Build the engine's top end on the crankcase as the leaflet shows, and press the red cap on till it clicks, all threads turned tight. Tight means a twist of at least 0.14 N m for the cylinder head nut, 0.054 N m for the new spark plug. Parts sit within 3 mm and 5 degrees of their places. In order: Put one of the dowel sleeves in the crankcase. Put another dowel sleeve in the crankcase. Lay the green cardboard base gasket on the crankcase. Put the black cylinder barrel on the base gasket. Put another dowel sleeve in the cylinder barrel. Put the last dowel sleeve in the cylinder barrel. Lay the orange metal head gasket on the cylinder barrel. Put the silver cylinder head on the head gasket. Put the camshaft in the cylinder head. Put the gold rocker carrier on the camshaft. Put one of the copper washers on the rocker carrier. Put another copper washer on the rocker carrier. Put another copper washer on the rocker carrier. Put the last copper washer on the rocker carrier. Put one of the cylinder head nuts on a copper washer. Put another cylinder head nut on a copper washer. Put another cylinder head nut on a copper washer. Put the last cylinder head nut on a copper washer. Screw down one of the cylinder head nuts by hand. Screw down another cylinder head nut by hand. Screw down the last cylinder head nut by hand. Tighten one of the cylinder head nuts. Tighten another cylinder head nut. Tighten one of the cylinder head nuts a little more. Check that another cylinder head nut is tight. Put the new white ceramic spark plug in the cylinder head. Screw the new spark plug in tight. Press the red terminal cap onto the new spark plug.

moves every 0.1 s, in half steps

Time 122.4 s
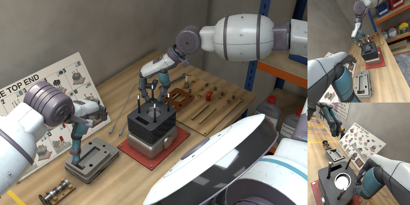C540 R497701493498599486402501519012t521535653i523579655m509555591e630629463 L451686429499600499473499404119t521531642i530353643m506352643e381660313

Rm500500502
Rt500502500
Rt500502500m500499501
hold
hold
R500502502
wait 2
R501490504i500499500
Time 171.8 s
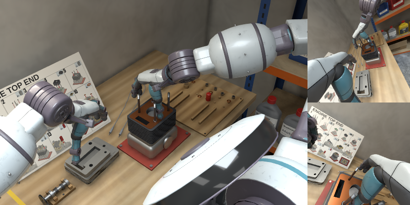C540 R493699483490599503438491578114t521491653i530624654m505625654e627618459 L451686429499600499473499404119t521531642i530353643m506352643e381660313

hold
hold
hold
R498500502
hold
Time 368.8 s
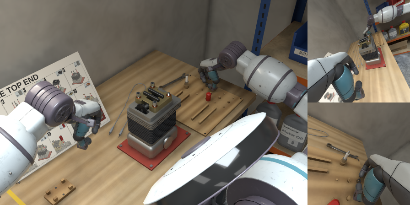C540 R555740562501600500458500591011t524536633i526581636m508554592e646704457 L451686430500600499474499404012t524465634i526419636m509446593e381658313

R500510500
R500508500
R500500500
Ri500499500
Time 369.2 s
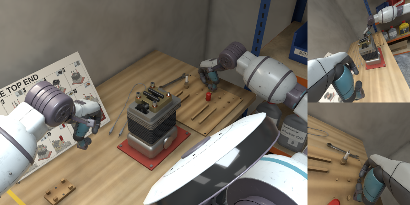C540 R555741562501600501458500591011t524536633i526581636m508554592e646704457 L451686429500600499474499404012t524465634i526419636m509446593e381658313

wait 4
Rt500501500i500498500
Rt500504500i500495500
hold
Ri500495500
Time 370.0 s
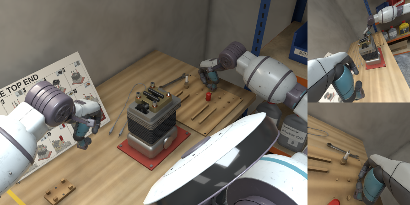C540 R555741562501600500458500591005t524539633i526576635m508554592e646704457 L451686430500600499474499404012t524465634i526419636m509446593e381658313

Rt500503500i501495500
Ri501495500
Rt500503500i501495500
Rt500500499i500499499
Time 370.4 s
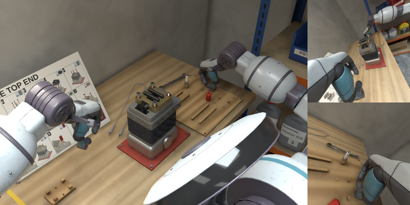C540 R555741562501600501458500591001t524541634i527571636m508554592e646704457 L451686430500600499474499404012t524465634i526419636m509446593e381658313

Rt501502498i500498498m500500498
R500502500m500500496
R500502500t501504499i501497499
R500502500m500500496
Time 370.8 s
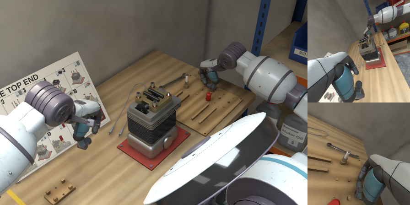C540 R555741562501600501458500591001t524541633i527571635m508554589e646704457 L451686430500600499474499404012t524465634i526419636m509446593e381658313

R500502500i500497499m500500496
Rm500500496
R500504500m500500496
hold
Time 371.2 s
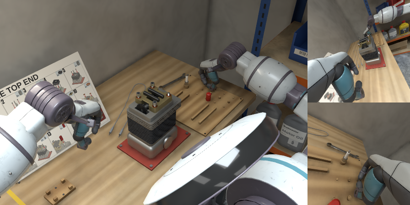C540 R555741562501600501458500591001t524541633i527571635m508554584e646704457 L451686429500600499474499404012t524465634i526419636m509446593e381658313

R500502500m500501497
hold
hold
R500498500
R500492500
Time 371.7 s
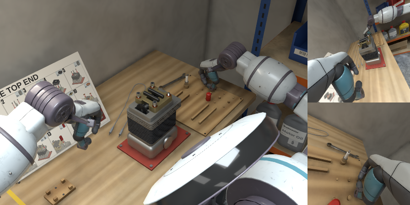C540 R555741562501600500458500591001t524541633i527571635m508555581e646704457 L451686430500600499474499404012t524465634i526419636m509446593e381658313

R500478500
R497464496
R488452478
R475444458
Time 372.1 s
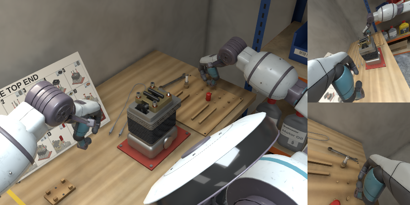C540 R554733559501600501458500591001t524541633i527571635m508555581e647701458 L452686430500600499474499404012t524465634i526419636m509446593e381658313

R463440437
R455442424500498500500
R452444419
R452444417
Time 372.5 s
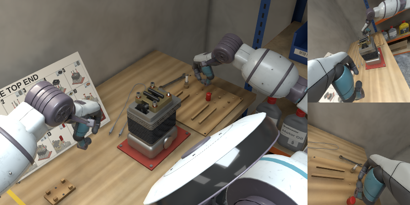C540 R545721543501600502457499590001t524541633i527571635m508555581e649697457 L451686430500600499474499404012t524465634i526419636m509446593e381658313

R452442417498498500500
R452442419
R455446422498498500500
R458450428498498500500
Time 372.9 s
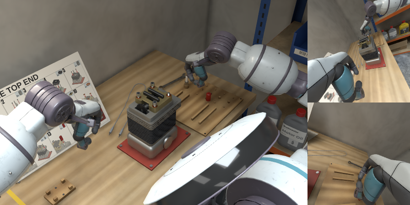C540 R536710527501600502456499590001t524541633i527571635m508555581e649690458 L451686430500600499474499404012t524465634i526419636m509446593e381658313

R463454433e494460511
R463456435498498500500e479504518
R463456435e463534524
R461454434e450544531
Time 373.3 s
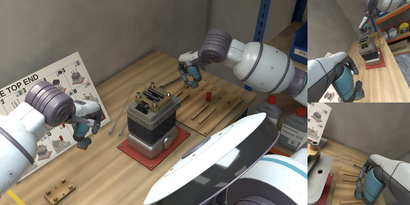C540 R528700513501600502456499590001t524541633i527571635m508555581e645688462 L452686430500600499474499404012t524465634i526419636m509446593e381658313

R458450428
R455448422498498500500
R452446419
R452444419498498498500
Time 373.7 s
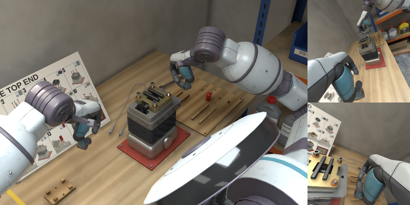C540 R519690497500600502455499589001t524541633i527571635m508555581e632695469 L452686429500600499474499404012t524465634i526419636m509446593e381658313

R450444419498498498500
R453452425e412494543
R458466432498498498500e442468532
R474486456e478462516
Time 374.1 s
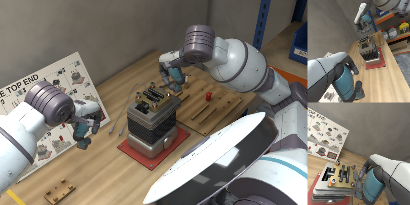C540 R510681482501600502454499589001t524541633i527571635m508555581e615694478 L451686430500600499474499404012t524465634i526419636m509446593e381658313

R491504481e511476502
R500512498
hold
hold
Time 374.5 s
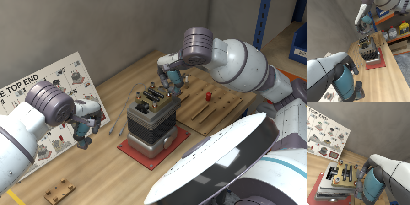C540 R510682481501600501454500589001t524541633i527571635m508555581e616691478 L452686430500600499474499404012t524465634i526419636m509446593e381658313

hold
R500500500
hold
hold
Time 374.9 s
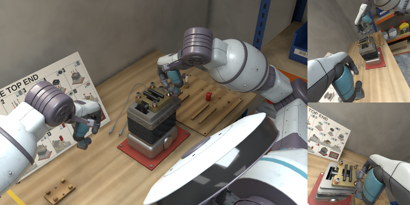C540 R510682481501600501454500589001t524541633i527571635m508555581e616691478 L452686430500600499474499404012t524465634i526419636m509446593e381658313

hold
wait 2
R500504500
R500508502e517488495
R500508502e523482494
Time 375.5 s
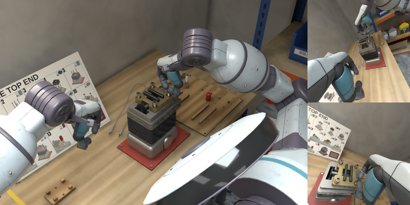C540 R510683481501600501454500589001t524541633i527571635m508555581e617691477 L451686430500600499474499404012t524465634i526419636m509446593e381658313

R502506500e525482494
R500506498e517484495
R500506500e517486495
R500506502e517486495
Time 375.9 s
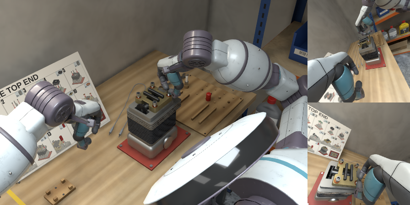C540 R510685481501600501454500589001t524541633i527571635m508555581e621687476 L451686430500600499474499404012t524465634i526419636m509446593e381658313

R500506500e517486495
R500506500500500502500
R500506500
hold
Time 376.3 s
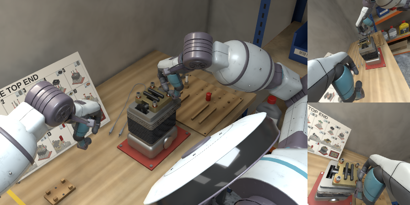C540 R510686481500600501454499589001t524541633i527571635m508555581e623685475 L452686429500600499474499404012t524465634i526419636m509446593e381658313

hold
hold
Rt500502499i500498499
Rt500501500i500499500
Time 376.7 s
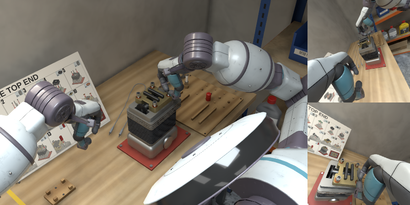C540 R510686481500600501454499589001t524541633i527571635m508555581e624685475 L452686430500600499474499404012t524465634i526419636m509446593e381658313

Rt500499500i500501500
hold
Rt500499500i500501500
Rt501499500i500502500
Rt500496500i499504500
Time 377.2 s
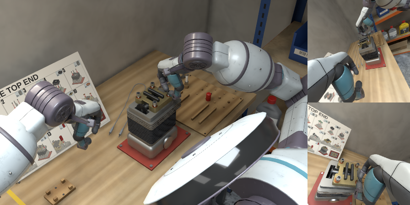C540 R510686481500600501454499589004t524539633i527572635m508555581e624685475 L451686430500600499474499404012t524465634i526419636m509446593e381658313

Rt501493500i499508500m500499504
Rt500495500i499507500m500500507
Rt500499500m500499509
Rt500502500m500500507
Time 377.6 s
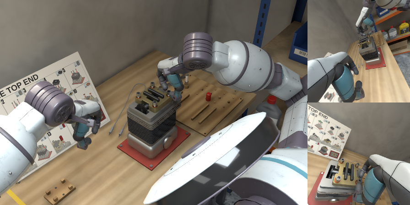C540 R510686481500600501454499589013t524534633i526580635m508554588e623685475 L451686430500600499474499404012t524465634i526419636m509446593e381658313

hold
Rm500500502
hold
Rm500500501
R500494500
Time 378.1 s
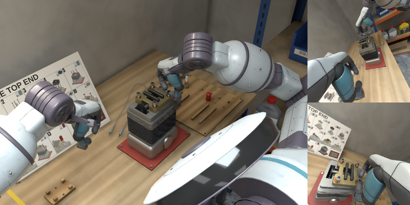C540 R510686481500600501454499589011t524536633i526581635m508554592e623685475 L451686430500600499474499404012t524465634i526419636m509446593e381658313

R500472500
R500450498e482476511
R500440498e489458510
R500446500e491452506
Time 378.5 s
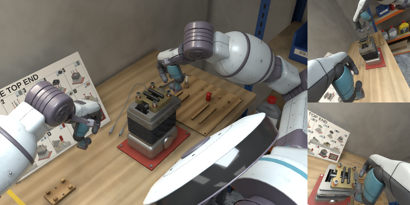C540 R510676481501600501454499589011t524536633i526581635m508554593e621681477 L451686430500600499474499404012t524465634i526419636m509446593e381658313

R500468500e496472503
R500488500
hold
hold
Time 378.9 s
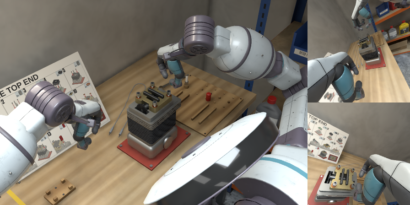C540 R510674481501600501454499589011t524536633i526581635m508554593e620677477 L452686430500600499474499404012t524465634i526419636m509446593e381658313

hold
R502502500
R504504501498500500500
R507506503
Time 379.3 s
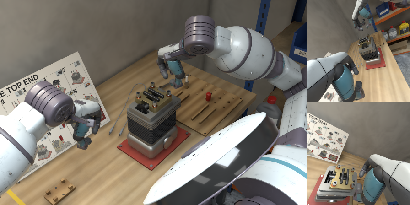C540 R511674481500600500454500589011t524536633i526581635m508554593e621677477 L451686429500600499474499404012t524465634i526419636m509446593e381658313

R511506504496498501500
R515508506496498501500
R519510505496498501500e526508488
R523512506494498501500e528510485
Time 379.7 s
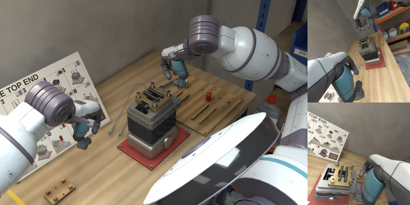C540 R514676482500600497452502588011t524536633i526581635m508554593e625678475 L452686429500600499474499404012t524465634i526419636m509446593e381658313

R526514508494498501500
R528512508494500501500
R531512505494498501500e544496474
R534512507494498501500e550498471
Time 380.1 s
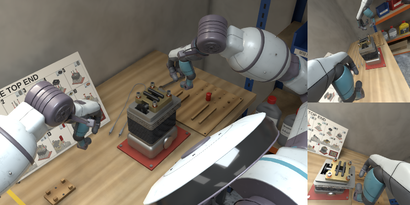C540 R520679483500600493451506587011t524536633i526581635m508554593e634678471 L451686430500600499474499404012t524465634i526419636m509446593e381658313

R534512507494498501500e552492469
R535508504494498501500e553482465
R535506502494498501500e555476463
R535504502494498501500e552472461
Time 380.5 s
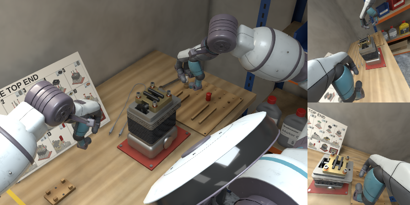C540 R527681484499599489450509586011t524536633i526581635m508554593e644674464 L451686430500600499474499404012t524465634i526419636m509446593e381658313

R535502502496496501500e550470459
R533496501496496501500e548464458
R528494497498496500500
R526490496498496500500e541446457 Le498498500
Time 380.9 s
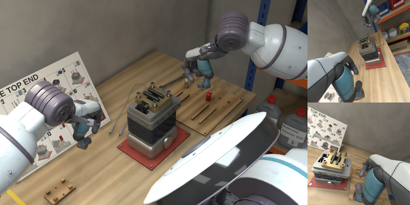C540 R534680484499599486448511584011t524536633i526581635m508554593e653667456 L452686430500600499474499404012t524465634i526419636m509446593e381658313

R521490494498494500500e537436455
R517484493500494500500e535426454
R511480490502492498500e527420457
R504478487502492498500e518418461
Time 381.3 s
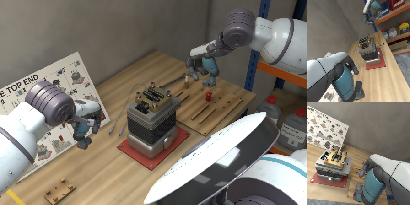C540 R537677483501599487444512582011t524536633i526581635m508554593e660655448 L452686430500600499474499404012t524465634i526419636m509446593e381658313

R498480486500492498500e511424466
R492478487502490500500e503428469
R486480488502490498500e498428474
R481482485502490498500e490428477
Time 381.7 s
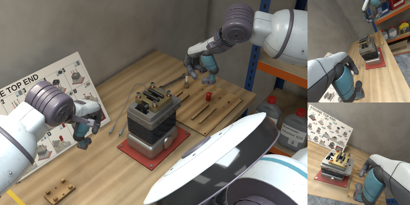C540 R535673480504599488439512578011t524536633i526581635m508554593e660639442 L452686430500600499474499404012t524465634i526419636m509446593e381658313

R475484484502490498500e485432482
R473484482502490498500e481436485
R471486483502490498500e478440487
R469488483500488498500e476446490
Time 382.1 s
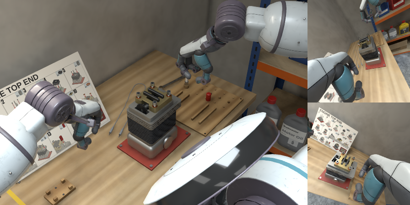C540 R530670476507599490433513574011t524536633i526581635m508554593e656624438 L451686430500600499474499404012t524465634i526419636m509446593e381658313

R467492483500488498500e474448492
R467494483500490498500e475454494
R469494483502490500500e475460496
R471496485500492500500e477468498
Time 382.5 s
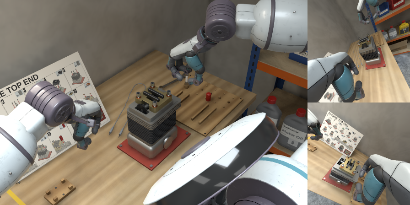C540 R523669473510599491428513568011t524536633i526581635m508554593e650614437 L451686430500600499474499404012t524465634i526419636m509446593e381658313

R475498484500492500500e475470498
R478500487500494498500
R480498489500494500500
R485500492500496500500
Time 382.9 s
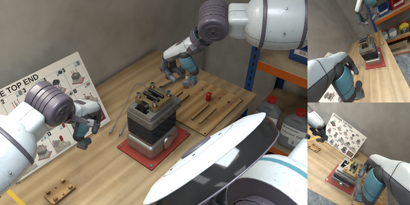C540 R519668470511599491425514565011t524536633i526581635m508554593e646608437 L451686429500600499474499404012t524465634i526419636m509446593e381658313

R491502495500496500500
R495500497
hold
hold
hold
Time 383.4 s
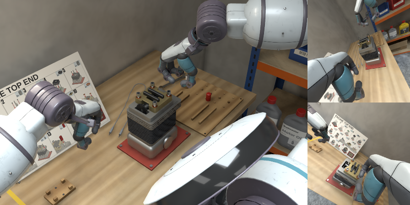C540 R518668470511599491425514564011t524536633i526581635m508554593e645607437 L451686430500600499474499404012t524465634i526419636m509446593e381658313

Rt500498502i499503504
Rt500489512i497515514
Rt499471520i496533519
Rt498461517i497538513
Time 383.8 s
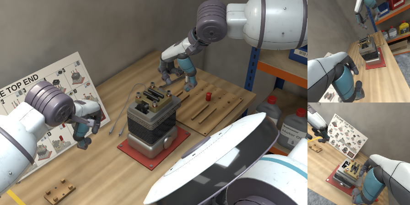C540 R518668470511599491425514564044t524516650i522606654m508554593e645607437 L451686430500600499474499404012t524465634i526419636m509446593e381658313

Rt500467507i499529503
Rt498478498
Ri500507498
hold
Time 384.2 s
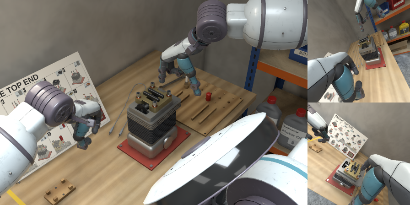C540 R518668470511599491425514564083t522488652i521629653m508554593e645607437 L451686430500600499474499404012t524465634i526419636m509446593e381658313

hold
Rt500499500
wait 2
R502518500e502500500
R504538501498502500500
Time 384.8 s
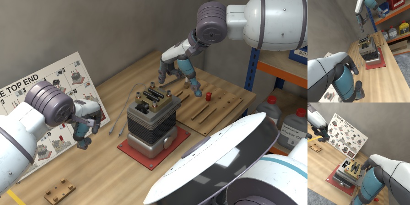C540 R518671470512599491425514564086t521486652i521630653m508554593e645607437 L451686429500600499474499404012t524465634i526419636m509446593e381658313

R504548501
R504544501
R502526502
R500510500
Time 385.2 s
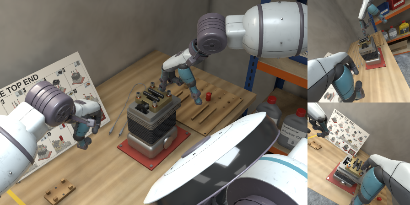C540 R519678470511599490425515565086t521486652i521630653m508554593e646610439 L452686430500600499474499404012t524465634i526419636m509446593e381658313

hold
hold
hold
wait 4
R505510505
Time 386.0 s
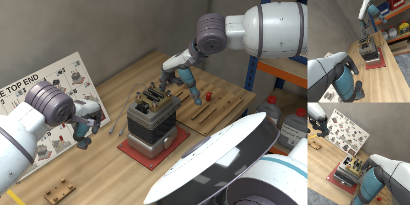C540 R519678470511599491425515565086t521486652i521630653m508554593e646610439 L451686430500600499474499404012t524465634i526419636m509446593e381658313

R510518511
R516516512
R520506509
R523502506
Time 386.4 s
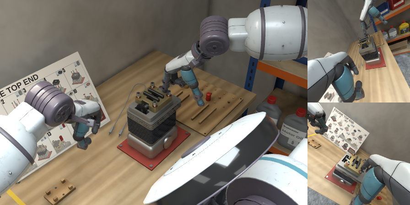C540 R521681472511599490425515564086t521486652i521631652m508554593e648614439 L451686430500600499474499404012t524465634i526419636m509446593e381658313

R523500502i500498501
R522500496
R519500493i500495502
R516500485i501494502
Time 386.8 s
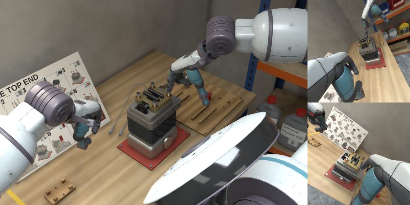C540 R526680472511599491425514565087t521486652i521633651m508554593e653618438 L451686430500600499474499404012t524465634i526419636m509446593e381658313

R511500482i501494502
R505500479500500498500i502496502
R496500478i501503499
R491500483i500505498
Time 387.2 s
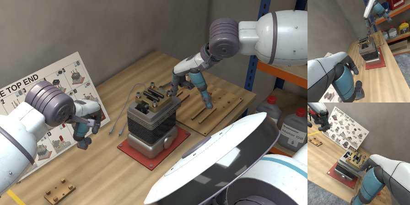C540 R527680468511599491425515565083t521486652i522626654m508554593e654618436 L452686429500600499474499404012t524465634i526419636m509446593e381658313

R488498486i500504499
R486494490
R483488493i500504499
R480484501
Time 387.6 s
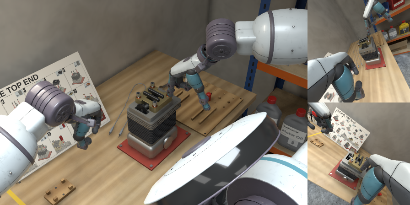C540 R524679466512599491425515565084t521486652i522627654m508554593e651614437 L452686430500600499474499404012t524465634i526419636m509446593e381658313

R479486510i499504498
R479494522
R480506526i500501500
R487516522i500502499
